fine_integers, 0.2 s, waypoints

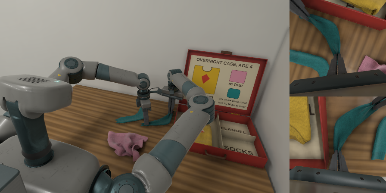R 797 -266 20, 13 -2 -99, 13 99 0, 4. L 629 -150 19, 6 -13 -99, -90 -45 0, 4. Base. Camera -207 -337 651, 85 21 -48, 27 -96 6
79732,-26584,1962,1997,30034,-97,392,62885,-15006,1852,26019,-16111,1801,392,0,0,0

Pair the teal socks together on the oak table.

79704,-26421,4008,1982,30013,-120,510,62898,-14899,3883,25999,-16111,1823,540,2,-1,0
